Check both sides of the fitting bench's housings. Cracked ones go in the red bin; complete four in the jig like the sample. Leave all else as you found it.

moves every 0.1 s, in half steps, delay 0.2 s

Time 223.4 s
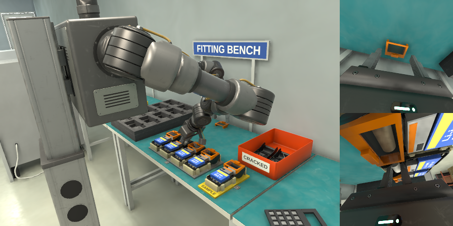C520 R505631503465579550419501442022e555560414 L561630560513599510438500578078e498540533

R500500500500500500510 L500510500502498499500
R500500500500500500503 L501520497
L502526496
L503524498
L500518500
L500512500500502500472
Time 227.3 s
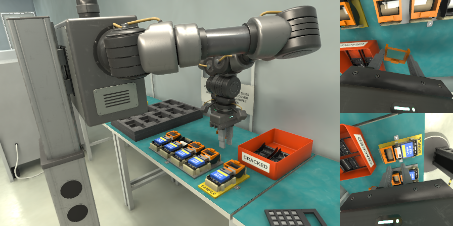C520 R541606441500600499419500441025e570511395 L548614484511599504470500595061e503526525

B478499537
L494496501 B469499553
R492496502 L492496502 B463498563
B461498566
L498500501 B463498564
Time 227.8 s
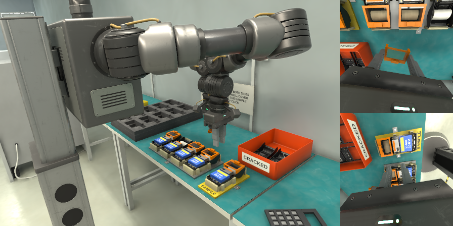C520 R531606448500600499426499432025e564511409 L534614493511599505459500591061e480526528

B468498555
B476499542
L503500501 B486499522
R504502500 L506502499
R506502499
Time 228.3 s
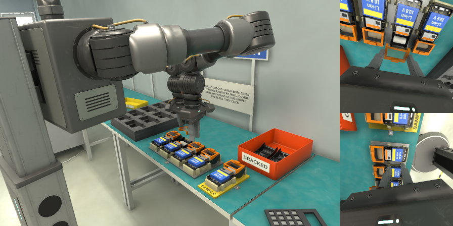C520 R512605459500600499441500419025e555511425 L506614504510599507442500581061e450526528

hold
hold
hold
L497498499
hold
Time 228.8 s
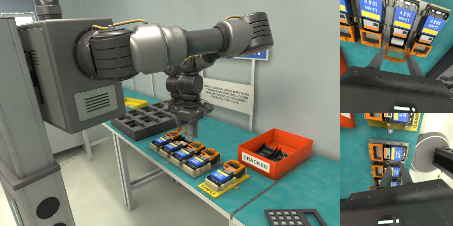C520 R513606459500600499442499419025e555511425 L506614503509599507442500581061e451526527

hold
L499516498
L498532497
L498540497
L500538500
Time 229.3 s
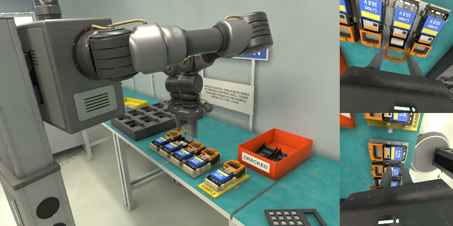C520 R513606459500600499442500419025e555511425 L506616503509599507442500581061e451528526

L500528500
L500514500
hold
hold
hold
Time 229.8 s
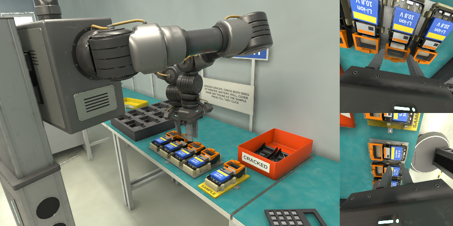C520 R513606459500600499442500419025e555511425 L506623503510599507442500581061e450532525

hold
L498500501503502493500
L497502499509502488500
L497506499
L499508498502500496500
L500510500
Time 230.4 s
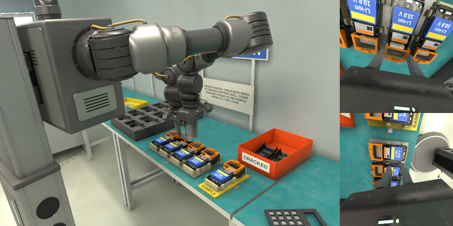C520 R513606459500600499442500419025e555511425 L506624503515598510442500582061e449533527

L500512500
L498510501
L500510500
L500510500
L500512500
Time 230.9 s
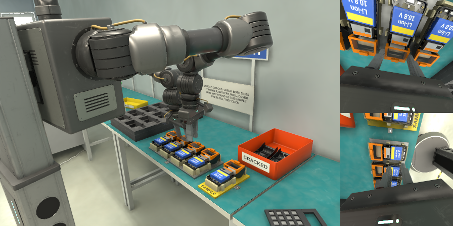C520 R513606459500600499442500419025e555511425 L506626503515598511442500582061e449535527

L500514500
L500518500
L500522500
L500526500
hold
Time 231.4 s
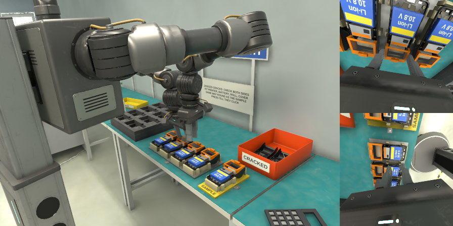C520 R512605459500600500442500419025e555511425 L506627503516598511442500582061e449536526

hold
R513502494500500500540 L500516500498500501510
R521500485500500500540 L500510500498500501508
R527500479500500500540 L500508500
R524498478500500500540
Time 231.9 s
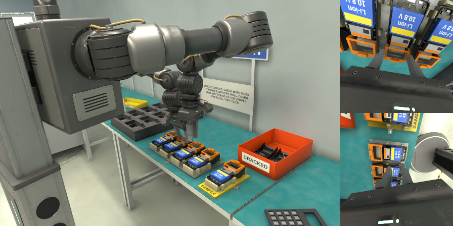C520 R514606458500600500442500419026e556511422 L505629503515598511442500582071e449537526

R514498484500500500530
R506500491 L498494501
R503500498 L499482503e504482502
L499462503
L498432513
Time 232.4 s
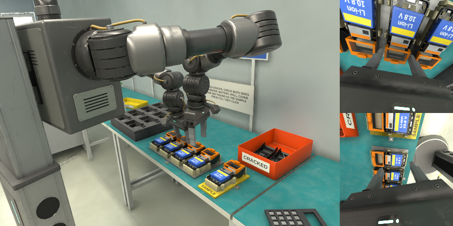C520 R518606454500600499442500419070e558511417 L505627503515598511442500582069e449535527

L496408528500500500516
L491414562
L487438583
L489464577e471466541
L492482552
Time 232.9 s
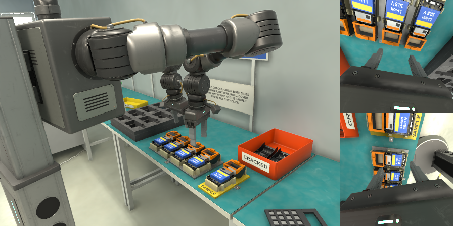C520 R518606454500600500442500419070e558511417 L504608514516598511442500582085e444522537

L496492528
L498498513
hold
hold
hold
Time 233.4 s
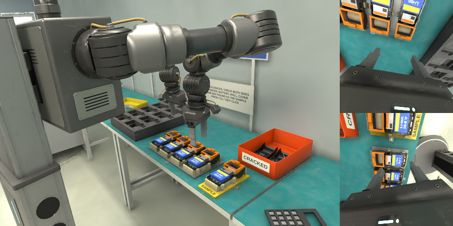C520 R518606454500600500442500419070e558511417 L503605522516598510442500582085e441520541

R500500500
hold
hold
hold
hold
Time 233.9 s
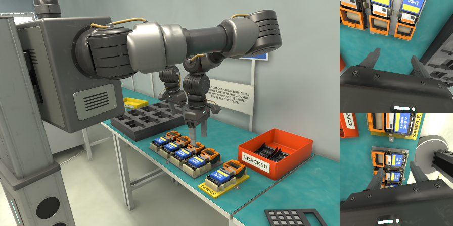C520 R518606454500600500442500419070e558511417 L503606522516598511442500582085e441520540

hold
hold
hold
hold
hold
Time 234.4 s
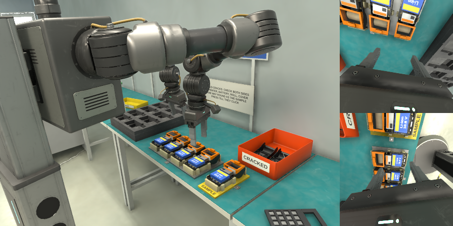C520 R518606454500600500442500419070e558511417 L503606522516598511442500582085e441520540

done
